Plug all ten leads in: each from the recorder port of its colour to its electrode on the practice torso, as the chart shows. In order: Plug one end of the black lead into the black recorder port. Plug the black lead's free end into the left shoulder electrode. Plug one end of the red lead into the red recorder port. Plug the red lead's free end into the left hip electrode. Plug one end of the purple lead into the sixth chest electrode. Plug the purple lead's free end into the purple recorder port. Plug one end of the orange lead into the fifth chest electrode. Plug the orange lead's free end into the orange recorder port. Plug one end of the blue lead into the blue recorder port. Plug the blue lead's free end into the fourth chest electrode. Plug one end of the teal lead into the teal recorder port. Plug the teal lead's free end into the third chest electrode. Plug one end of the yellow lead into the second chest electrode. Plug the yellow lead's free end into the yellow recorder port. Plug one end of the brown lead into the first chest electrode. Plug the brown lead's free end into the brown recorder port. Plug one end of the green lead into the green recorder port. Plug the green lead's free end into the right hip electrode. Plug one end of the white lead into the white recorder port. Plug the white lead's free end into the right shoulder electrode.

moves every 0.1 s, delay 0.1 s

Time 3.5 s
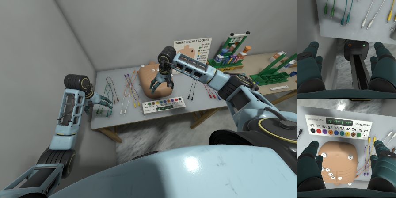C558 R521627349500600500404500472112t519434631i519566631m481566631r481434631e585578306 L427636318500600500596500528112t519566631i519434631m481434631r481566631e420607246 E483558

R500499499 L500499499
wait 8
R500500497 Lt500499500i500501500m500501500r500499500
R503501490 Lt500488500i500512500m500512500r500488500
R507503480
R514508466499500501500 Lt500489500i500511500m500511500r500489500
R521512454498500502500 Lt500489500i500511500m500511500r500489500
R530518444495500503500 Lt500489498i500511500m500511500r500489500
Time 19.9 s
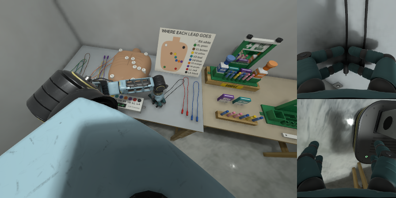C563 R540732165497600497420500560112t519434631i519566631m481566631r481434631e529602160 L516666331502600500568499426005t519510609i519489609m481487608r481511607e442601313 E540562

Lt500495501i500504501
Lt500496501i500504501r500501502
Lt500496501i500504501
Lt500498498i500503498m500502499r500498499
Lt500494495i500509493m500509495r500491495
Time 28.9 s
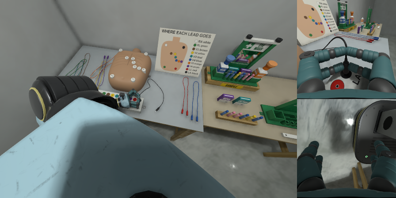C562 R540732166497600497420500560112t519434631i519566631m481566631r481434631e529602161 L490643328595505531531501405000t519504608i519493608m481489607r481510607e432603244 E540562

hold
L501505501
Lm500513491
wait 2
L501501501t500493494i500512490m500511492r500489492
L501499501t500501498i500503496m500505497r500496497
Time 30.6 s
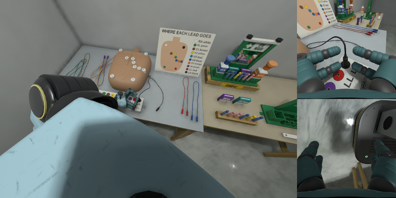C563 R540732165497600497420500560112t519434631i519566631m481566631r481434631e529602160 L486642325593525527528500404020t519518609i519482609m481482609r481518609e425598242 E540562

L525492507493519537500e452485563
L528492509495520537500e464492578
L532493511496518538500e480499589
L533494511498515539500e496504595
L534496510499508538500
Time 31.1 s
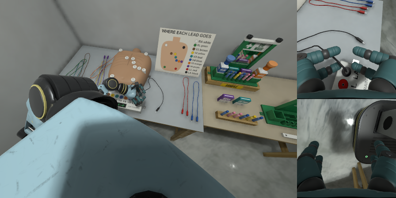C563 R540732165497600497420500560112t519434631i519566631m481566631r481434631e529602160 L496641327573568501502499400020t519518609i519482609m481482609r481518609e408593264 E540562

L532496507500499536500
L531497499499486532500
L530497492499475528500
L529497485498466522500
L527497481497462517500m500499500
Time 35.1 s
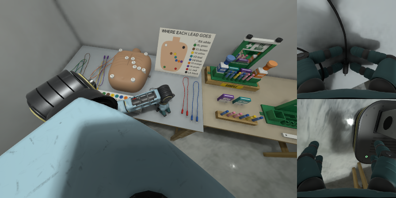C563 R540732165497600497420500560112t519434631i519566631m481566631r481434631e528602160 L522666316501600501557500418012t519514608i519486608m481485608r481514608e450614291 E540562

Lt500496501i500504501r500496502
Lt500496501i500504501m500499502r500501502
Lt500496501i500504501m500498501r500502501
Lt500495500i500505500
Lt500495500
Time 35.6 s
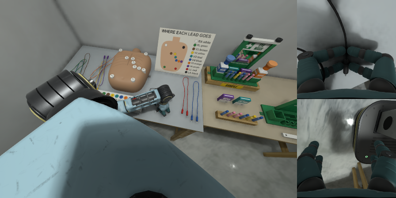C563 R539732165497600497420500560112t519434631i519566631m481566631r481434631e528602160 L522666316501600501557500418000t519508609i519491608m481487608r481512608e450614291 E540562

Lt500496501i500504501
Lt500500501i500501500
Lt500497497i500506496m500506497r500494497
Lt500493494i500512491m500512493r500488493
Lt500490491i500515487m500515489r500485489
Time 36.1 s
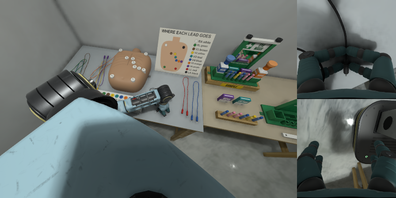C563 R539732165497600497420500560112t519434631i519566631m481566631r481434631e528602160 L522666316502600501557500418000t519506608i519493608m481487607r481511607e449614290 E540562

hold
Lt500491493m500513491r500487491
Li500513489
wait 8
L500495501
L500484501
L499466503e500498509
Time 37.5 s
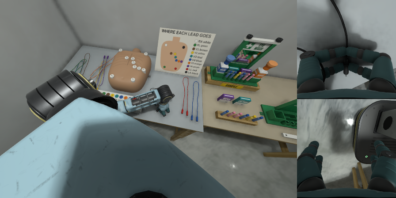C563 R539732165497600497420500560112t519434631i519566631m481566631r481434631e528602160 L522666315501600501557500418000t519505607i519494607m481489607r481510607e450614290 E540562

L498449507
L496437516501500498500r500487490
L493430526503500496500m500513490
L490429536506500491500
L488430544509500487500
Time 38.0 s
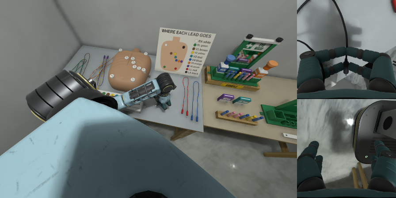C563 R539731165497600497420500560112t519434631i519566631m481566631r481434631e528602160 L521645321504600503557500418000t519505607i519494607m481489607r481510607e450612295 E540562

L485435552512500483500
L484440558515500479500
L482447564517500476500
L481455568519499474500e465490498
L480466573521498472500e466494488
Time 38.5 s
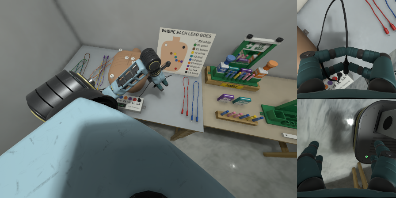C563 R539731165497600497420500560112t519434631i519566631m481566631r481434631e528602160 L517622341529594519557498418000t519505607i519494607m481489607r481510607e443609300 E540562

L479476577523496470500e471498478
L478486580525492469500e480504470
L477494582527488469500
L476499582528483470500
L475502582529479472500
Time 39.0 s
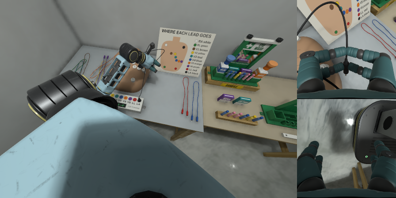C563 R540731165497600497420500560112t519434631i519566631m481566631r481434631e528602160 L511614372559566546562498422000t519505607i519494607m481489607r481510607e434608294 E540562

L475503581530475474500
L476504580530472476500
L478505580529469480500
L479504579527467484500
L482503574521466490500
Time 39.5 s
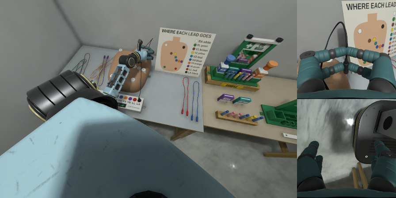C563 R540731165497600497420500560112t519434631i519566631m481566631r481434631e528602160 L502614404553523582584499445000t519505607i519494607m481489607r481510607e443613289 E540562

L486503565515467494500
L493506545509470497500
L500509525505475499500
L504512509502483500500
L505512501
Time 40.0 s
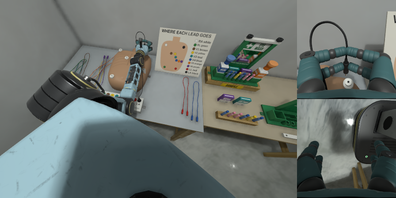C563 R539731165497600496420500560112t519434631i519566631m481566631r481434631e528602159 L495615425519504598598499481000t519505607i519494607m481489607r481510607e470611296 E540562

L503509499500495500500
hold
hold
L500501500499499500500
hold
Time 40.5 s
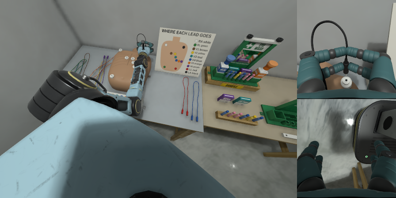C563 R539731165497600496420500560112t519434631i519566631m481566631r481434631e528602160 L496618426513503599599500487000t519505607i519494607m481489607r481510607e479609296 E540562

hold
hold
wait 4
L500502498
L500504497
L500507497
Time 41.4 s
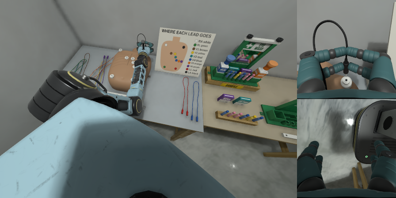C563 R539731165497600496420500560112t519434631i519566631m481566631r481434631e528602160 L496618426512504599599499488000t519505607i519494607m481489607r481510607e480609296 E540562

L500508497
L500507498
L500506499
L500505499
L500505499
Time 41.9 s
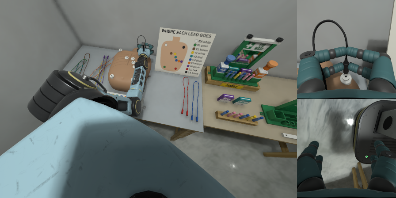C563 R539731165497600496420500560112t519434631i519566631m481566631r481434631e528602160 L496621425512504599599499488000t519505607i519494607m481489607r481510607e479609295 E540562

hold
hold
hold
L500501500
hold
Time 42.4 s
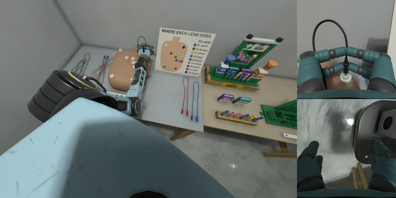C563 R539731165497600497420500560112t519434631i519566631m481566631r481434631e528602160 L496622425512504599599499488000t519505607i519494607m481489607r481510607e478609296 E540562

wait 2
L500502500
L500505500
L500507500
L500508500
L500509500
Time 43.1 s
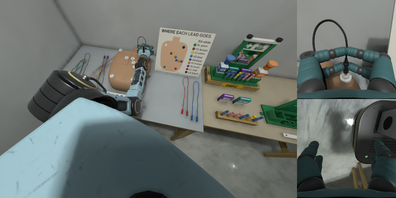C563 R539732165497600497420500560112t519434631i519566631m481566631r481434631e528602160 L496623425512504599599500488000t519505607i519494607m481489607r481510607e478609296 E540562

L500508500
L500509500
L500510500
hold
hold
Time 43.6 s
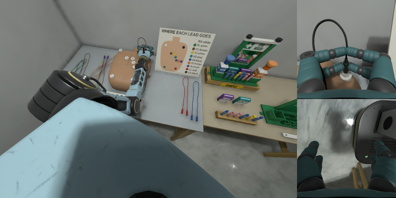C562 R539732166497600497420500560112t519434631i519566631m481566631r481434631e528602161 L496624425512504599599500488000t519505607i519494607m481489607r481510607e477610297 E540562

Li500514489
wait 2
L500503501t500493495i500511491m500512492r500489492
L500501501t500501498i500503496m500505496r500496496
Lt500510501i500492501m500496501r500505501
L500501500t500513502i500488502m500493502r500508502
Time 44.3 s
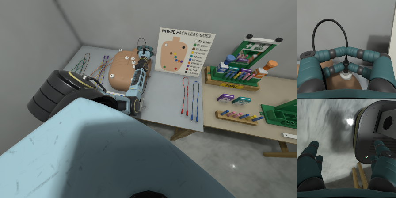C562 R539732166497600497420500560112t519434631i519566631m481566631r481434631e528602160 L497625425512504599599499488000t519505607i519494608m481489607r481510607e477610297 E540562

L499501496501500500500t500512502i500487502m500493502r500508502
L498498491t500506501i500492501m500494502r500506502
L498494484m500498501r500503501
L498488481r500501500
L498472485500501500500
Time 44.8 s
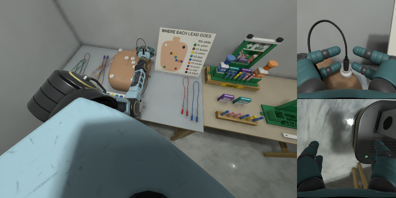C563 R539731165497600496420500560112t519434631i519566631m481566631r481434631e528602159 L496625423513504599599500487021t519519609i519482609m481481609r481518609e477610294 E540562

L498457491500503500500t500499500
L498454496497511501500i500501500
L498462496494520502500
L503476489490530503500
L510487478488537505500
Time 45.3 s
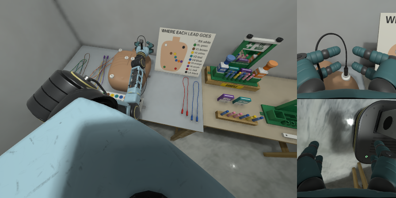C563 R539732165497600497420500560112t519434631i519566631m481566631r481434631e528602160 L495612419521507598598500479020t519518609i519482609m481481609r481519609e475612290 E540562

L519495465486541507500
L525499455486543509500
L530500446486544511500
L533500439487543513500t500502500i500498500m500498500r500501500
L536499434487540515500
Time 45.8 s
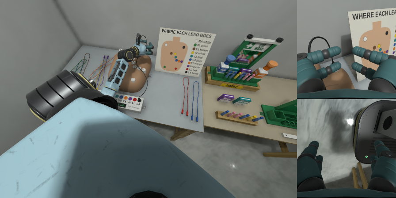C563 R540731165497600497420500560112t519434631i519566631m481566631r481434631e528602160 L503609407562525574577501436019t519518609i519482609m481482609r481519609e442610296 E540562

L537499430488536517500t500502500i500498500
L539499427488528518500r500501500
L540500426489520519500
L542500426489511520500
L543500427489502521500
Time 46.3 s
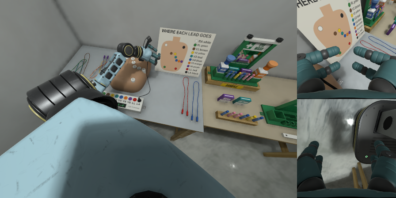C563 R540731165497600496420500560112t519434631i519566631m481566631r481434631e528602160 L517610380578549538543501410023t519520609i519480609m481480609r481520609e430603301 E540562

L545501428488493522500
L546502429488486522500
L547506431487478521500
L547510433487473521500
L547517434485468520500
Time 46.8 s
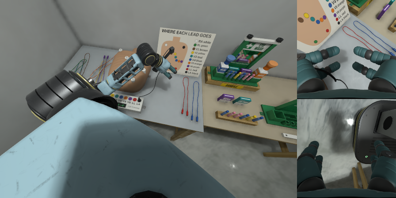C563 R540731165497600496420500560112t519434631i519566631m481566631r481434631e528602160 L534612352558575533550499413024t519520609i519480609m481479609r481520609e441605306 E540562

L547522435484466519500m500501500
L545530437482465517500
L543537440481466516500m500501499
L538546444479468514500m500502499
L534554448479471513500m500505498
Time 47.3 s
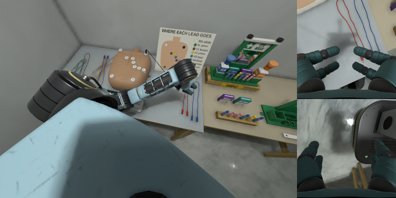C563 R540731165497600496420500560112t519434631i519566631m481566631r481434631e528601159 L550622329523592531582498443024t519520609i519480609m481476610r481520609e473609299 E540562

L523562463479477512500
L512568479480484509500m500501500e519497483
L504566492483490506500
L500559498487495503500
L498546500m500499500
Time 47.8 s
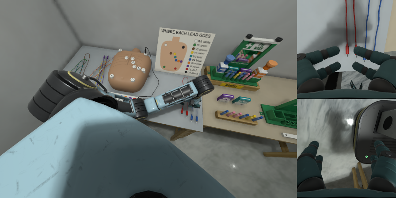C563 R539732165497600497420500560112t519434631i519566631m481566631r481434631e528602160 L559645316501600509595501469024t519520609i519480609m481481609r481520609e486608290 E540562

L498533500
L498520500
hold
hold
hold
